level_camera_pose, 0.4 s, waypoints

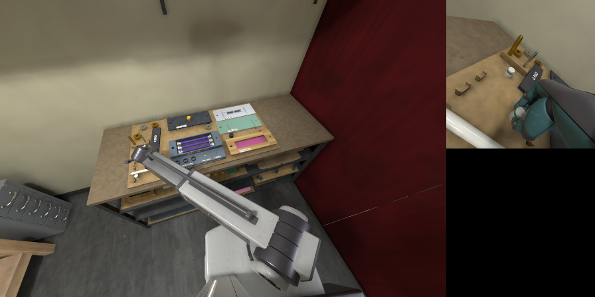R -446 798 514, 0 100 -2, -29 2 96, 13, tips 15 34 121, 23 62 123, 6 62 122, -8 30 74, -17 31 65. Base. Camera 1658, 0 80 60, 100 0 0
R388699378500600498471502596013t500500500i500500500m500500500r500500500l500500500 B500500500

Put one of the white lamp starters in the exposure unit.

R389697379500600500470500596000t502520492i498488497m499489496r500499495l501499495
